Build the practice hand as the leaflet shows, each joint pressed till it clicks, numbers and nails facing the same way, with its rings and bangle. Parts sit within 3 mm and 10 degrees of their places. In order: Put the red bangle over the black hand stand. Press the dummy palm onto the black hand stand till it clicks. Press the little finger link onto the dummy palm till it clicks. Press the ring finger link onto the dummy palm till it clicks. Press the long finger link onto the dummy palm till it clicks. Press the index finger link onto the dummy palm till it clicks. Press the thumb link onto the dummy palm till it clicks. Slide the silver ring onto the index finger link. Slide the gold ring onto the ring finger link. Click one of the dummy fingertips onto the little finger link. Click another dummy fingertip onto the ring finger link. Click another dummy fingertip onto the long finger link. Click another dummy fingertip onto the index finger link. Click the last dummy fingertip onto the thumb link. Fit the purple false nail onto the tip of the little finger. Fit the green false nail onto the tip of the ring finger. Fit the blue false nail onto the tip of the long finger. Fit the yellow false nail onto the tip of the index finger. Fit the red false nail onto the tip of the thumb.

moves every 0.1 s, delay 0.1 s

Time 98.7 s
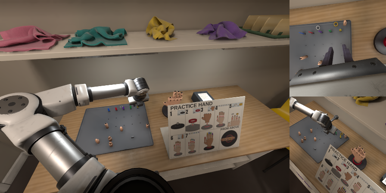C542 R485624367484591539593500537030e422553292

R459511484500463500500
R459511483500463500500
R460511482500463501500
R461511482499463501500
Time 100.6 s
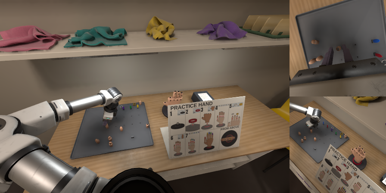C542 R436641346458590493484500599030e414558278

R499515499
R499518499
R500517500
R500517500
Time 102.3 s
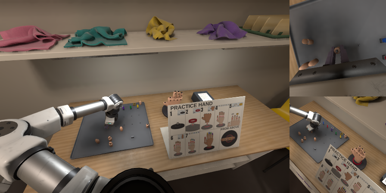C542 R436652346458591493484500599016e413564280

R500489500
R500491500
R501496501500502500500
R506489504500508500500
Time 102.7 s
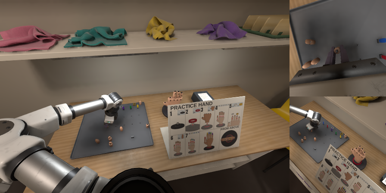C542 R436648346458591494485500599016e413563279

R514479507500517500500
R523476511500527500500
R529479514500534500500
R533483517500537500500
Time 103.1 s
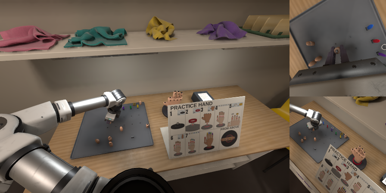C542 R444639350459591509521500598016e415556279

R536486517500538500500
R538487517500538500500
R539488517500537499500
R539488517500537499500
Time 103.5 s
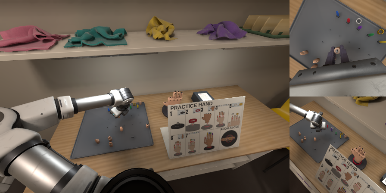C542 R460634357469591529569501572016e416553280

R539488516501538499500
R539488515501538499500
R539488515500538500500
R540487515500538500500
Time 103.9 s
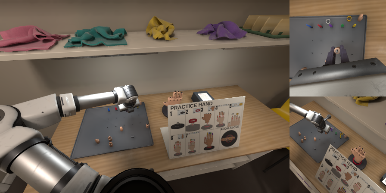C542 R477629364489591541597500524016e417553282

R540488514500538499500
R540488514500538499500
R539488513501538500500
R539487513501538500500
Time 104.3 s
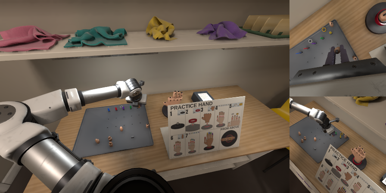C542 R492624369510591540597500476016e418555286

R539487512500538500500
R539487512500538500500
R539488511500538500500
R538488511500538500500
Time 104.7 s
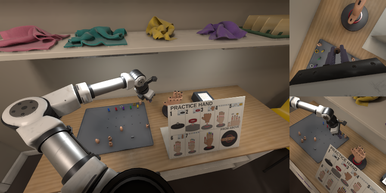C542 R509619374530591529570500428016e422560295

R538488510501538499500
R538489509501536499500
R538491508501532500500
R541494508500520501500
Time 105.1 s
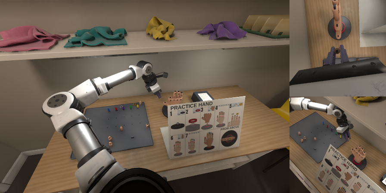C542 R527613378542591508518500402016e436568313

R542497507
R537500505
R527502503
R514502502501500499500
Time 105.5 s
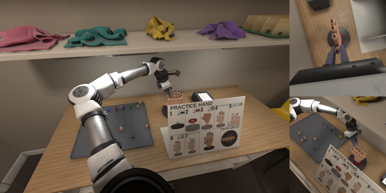C542 R541613380541591504512500401016e445567321

R505501501
hold
hold
hold
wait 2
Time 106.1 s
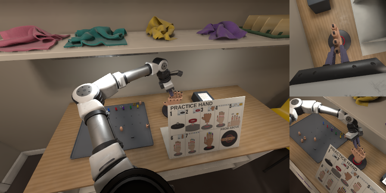C542 R543613380542591505512500401016e448567322

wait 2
R500501500
R500502500
R500504499
R500505499
R500506500
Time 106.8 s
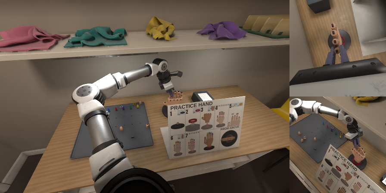C542 R544615380542591505512500401016e447568322

R500506500
R500508500
R500506500
R500508500
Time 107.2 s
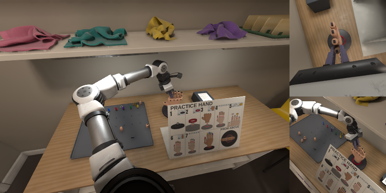C542 R544616380542590506512501401016e447569322

R500510500499500501500
R500512500
R500512500
hold
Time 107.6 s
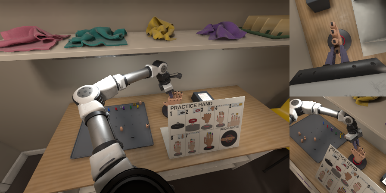C542 R544617381542591506512501401016e447569323

hold
R500507500
R500502500499500501514
R500501500
hold
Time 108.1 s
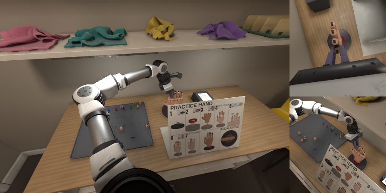C542 R543616380541591505511500401016e448568322

hold
hold
hold
R498499499
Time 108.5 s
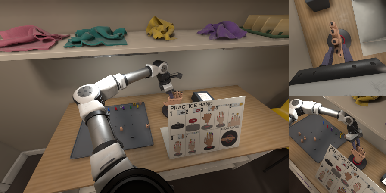C542 R543617380541591505512500401030e448569322

R488496498
R475494497500500501500
R462497494499499503500
R456505488499498505500
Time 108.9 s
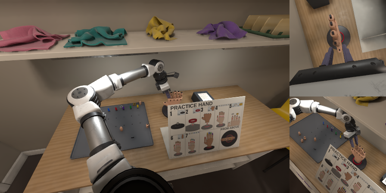C542 R536615379540591505512500401030e444568320

R460517478499498507500
R467527469499498507500
R472532465498498507500
R473533464498498507500
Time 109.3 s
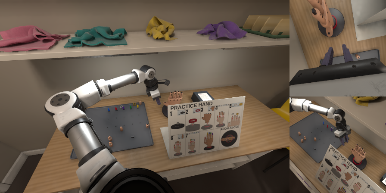C542 R519625367530595505515500401030e430568308

R474532464498498507500
R474531465499498506500
R477528469499498505500
R481524473
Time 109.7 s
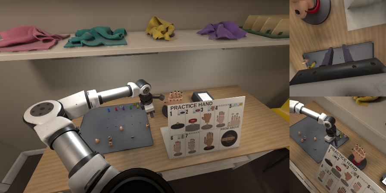C542 R508638353522598504518500402030e422568298

R486519479
R489515483
R494508490
R497503497500500501500
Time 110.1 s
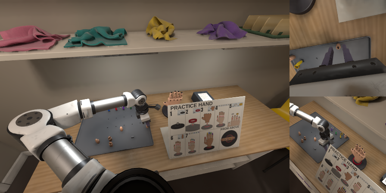C542 R503645346521598504519500402030e418570292

hold
hold
hold
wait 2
R501506501
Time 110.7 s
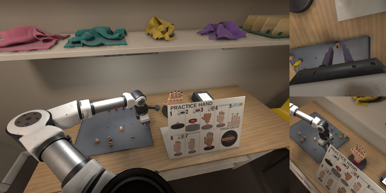C542 R503645346520598504519500402030e418570292

R502512502500499500500
R502515502
R501514501
R500513500
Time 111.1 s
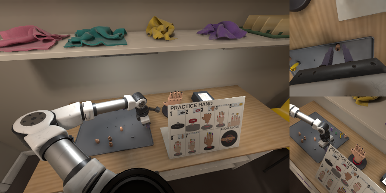C542 R504649347520598504519500402030e419572294

R500512500
R500508500
hold
hold
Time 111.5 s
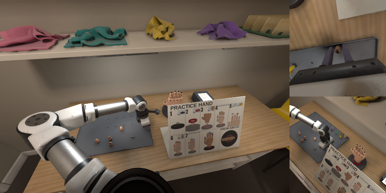C542 R504654347520598504519500402030e419575294

R500499500500500500470
hold
hold
hold
hold
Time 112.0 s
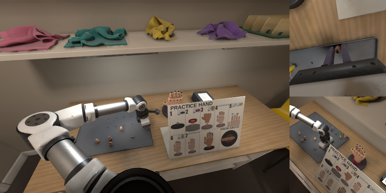C542 R504653347520598504519500402016e419574294

hold
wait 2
R500495500
R500490500
R500491500
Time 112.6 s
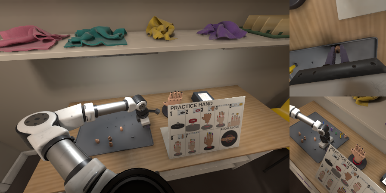C542 R504652347520598504519500402015e419574294

R500495501
R503489506500501500500
R508479513500503500500
R516473523500506500500
